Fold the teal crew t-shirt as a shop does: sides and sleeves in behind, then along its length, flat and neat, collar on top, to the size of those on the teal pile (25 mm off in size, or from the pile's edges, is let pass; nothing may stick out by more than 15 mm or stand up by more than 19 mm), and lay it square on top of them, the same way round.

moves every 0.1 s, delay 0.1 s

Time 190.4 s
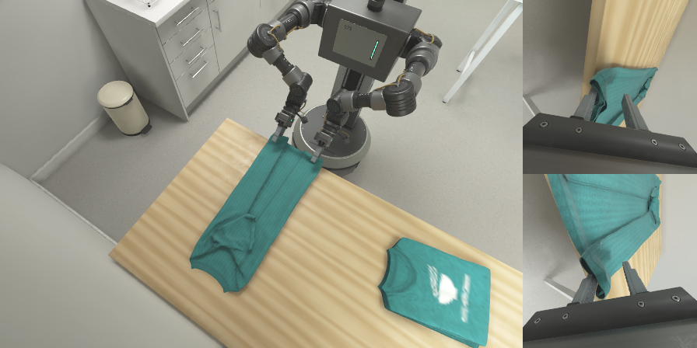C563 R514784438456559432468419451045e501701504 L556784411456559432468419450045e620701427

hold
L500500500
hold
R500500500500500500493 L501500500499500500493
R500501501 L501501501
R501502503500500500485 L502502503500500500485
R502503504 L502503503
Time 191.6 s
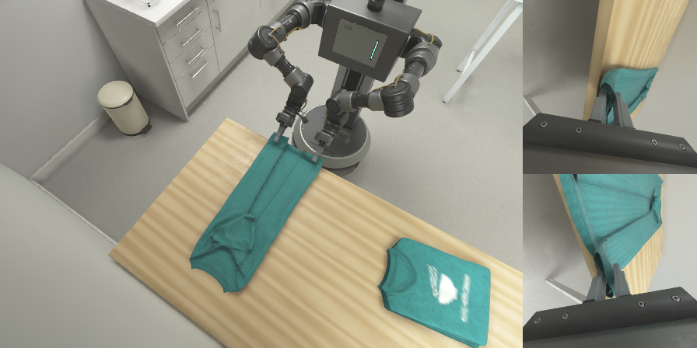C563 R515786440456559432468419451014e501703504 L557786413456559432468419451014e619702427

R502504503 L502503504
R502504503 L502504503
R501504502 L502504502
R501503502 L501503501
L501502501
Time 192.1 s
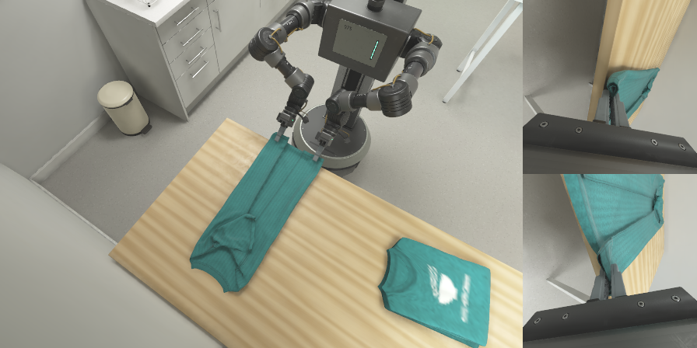C563 R516788442456559432468419451007e502704503 L558788415456559432468419451005e617703428

hold
hold
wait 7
R501498501501500500497 L500498501501500500497
R501496501502500500500 L500496501502500499500
R501493501503500499500 L501493501503500498500
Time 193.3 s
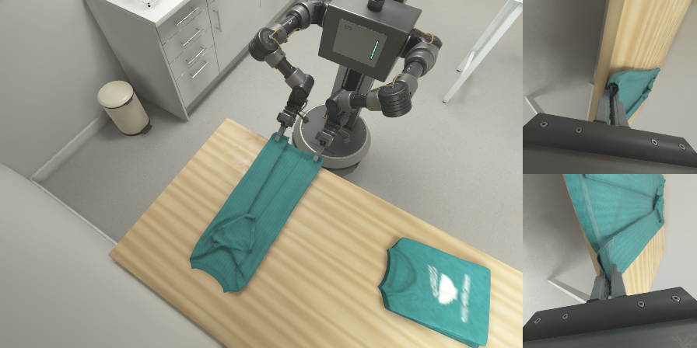C563 R516787442456560433468420450005e502704503 L558787415457560433468420450004e618702428

R501491502504500498500 L501490502503500498506
R502487503505500496500 L502487503505500497500
R502485504506500496500 L502485504506500496500
R503482504507500495506 L502482504507500495500
R503480505508500495500 L503481505508500495500
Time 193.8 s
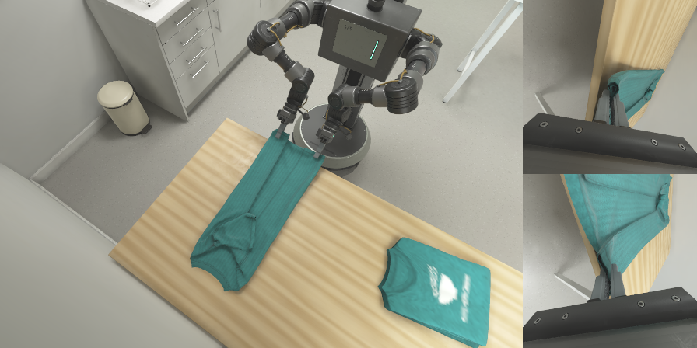C563 R517782443459566437464425444005e501698505 L559782416460566437464425444005e621697427

R503478505509500494500 L503479505509500495500
R503478505509500494500 L503478505509500494500
R503478505509500494500e498476511 L503477505509500494500
R503477505509500494500 L503477505509500494500
R504477505509500494500 L504477505510500494500e512479502
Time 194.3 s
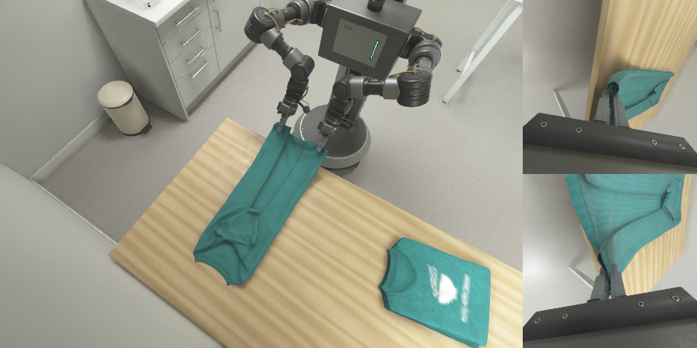C563 R519771446467579449457439434006e498686511 L560771419467579449457439434005e628686426

R504477505509500494500 L504477505510500494500e511480503
R503477505510500494500 L503477505509500494500e509481504
R503477505509500494500 L503478505509500494500e507483504
R504478506509500494500e505479508 L503477505509500494500e506479507
R504477506509500495500e509474508 L504477505509500495500e505475510
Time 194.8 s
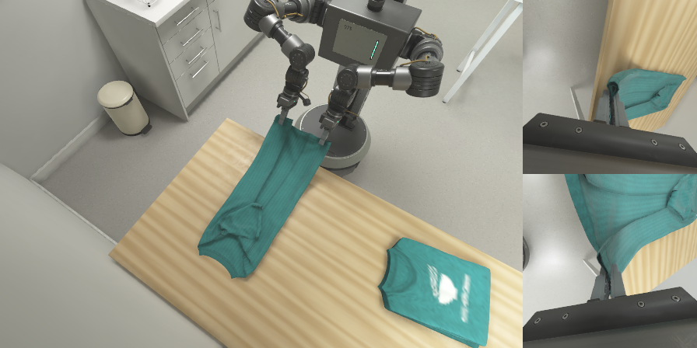C563 R520760448476589461451454426006e499677516 L562760421475589462451455425005e632677428

R504476506510500495500e510476507 L504477506509500494500e504478510
R504476505510500494500e508481506 L504476506509500494500e503483509
R503477505509500494500e509481506 L503477505509500494500e502486508
R503477505509500494500e512479506 L503477505509500494500e501482511
R503476506509500494500e513480504 L503477506509500494500e499480514
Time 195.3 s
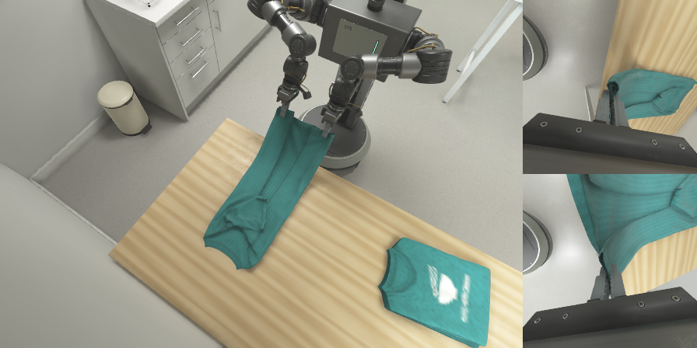C563 R522749450484596476448471420006e504666519 L564749424484596476448471420005e633667433

R504476506509500494500 L504475506509500494500e498482514
R504477506509500495500 L503476506509500494500e496485513
R503478505509500495500e515486500 L503478505509499495500e495485514
R503480504508500495500e517484500 L503481504508499495500e494484516
R503482504507500495500e516486500 L503482504507500495500e494487515
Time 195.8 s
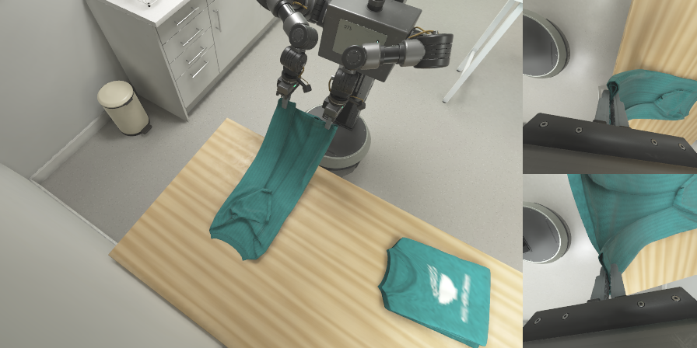C563 R523739453493599489446486417006e509661519 L565739426492599489446486417005e632661439

R502485504506500497500 L503485504505500496500e493492512
R501489503505500497500 L502488503504500497500
R501491502503500498500 L501492501503500498500
R501494501502500499500 L501494501503500498500
R501497501 L501497501
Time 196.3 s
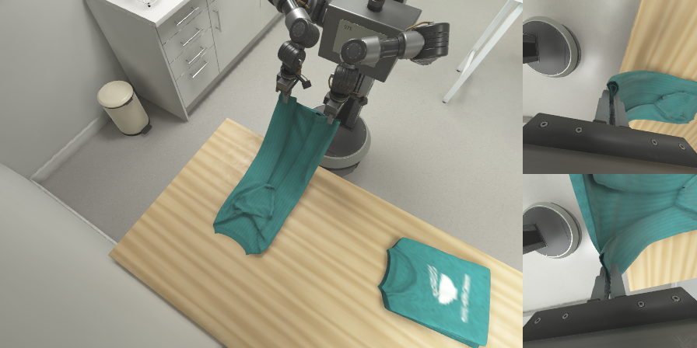C563 R524732454498600496446496416006e514656519 L566733427498600496446496416005e630657444

hold
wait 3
L500499501
B501500500
B507500500
B518500500
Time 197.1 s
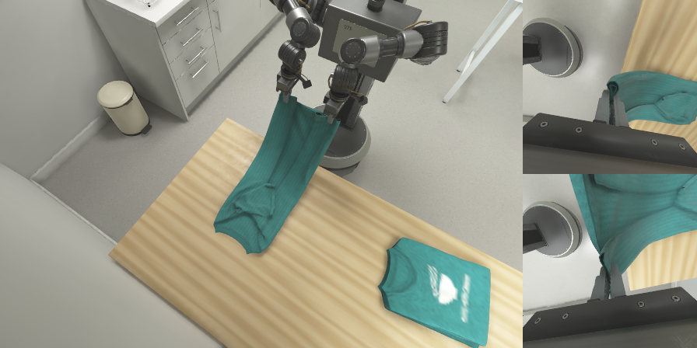C563 R524732454498600497446496416006e515656518 L566732427498600497446497416005e628656444

B530500500
R498502496501500499500 L498503496 B541500499
R498502497 B550500499
B558500499
B563500500
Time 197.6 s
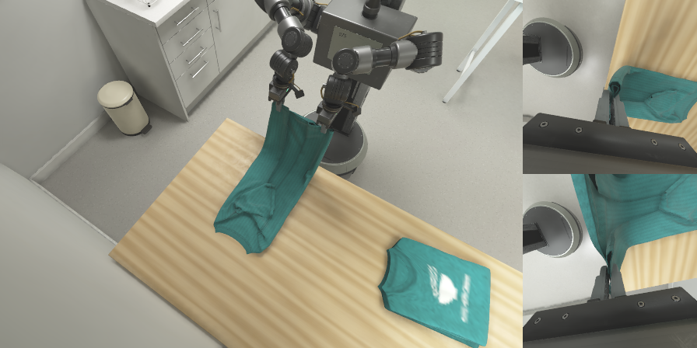C563 R514732437498600497446497416006e503656499 L555732411498600497446497416005e616657425

B568500500
B568500500
B567500499
B565500499
B559500500
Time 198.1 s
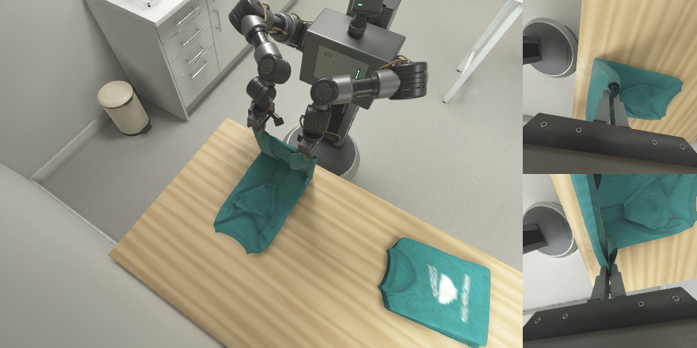C563 R496732411498600497446497416006e487656475 L538732384499600497446497416005e601657401

B552500500
B543500500
B535500500
B523500500
B511500500
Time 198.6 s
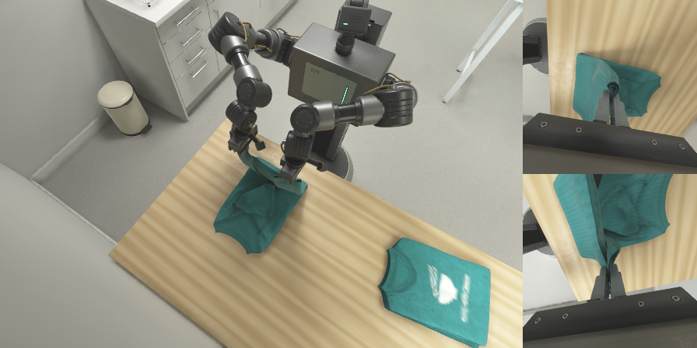C563 R482732389498600497446497416006e473656454 L524732362499600498446497416005e587657380

hold
hold
hold
hold
hold
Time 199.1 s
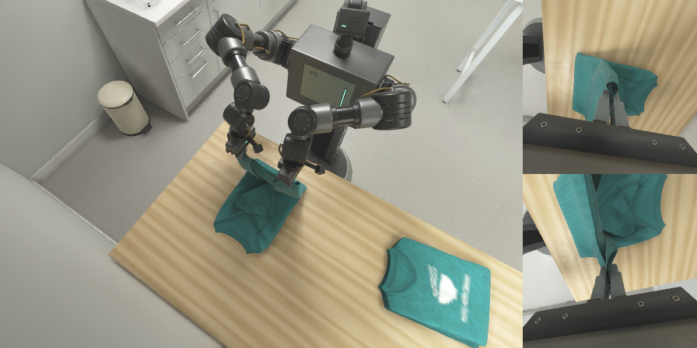C563 R481732387498600497446496416006e472656452 L523732360498600497446497416005e585656377

hold
hold
hold
hold
hold
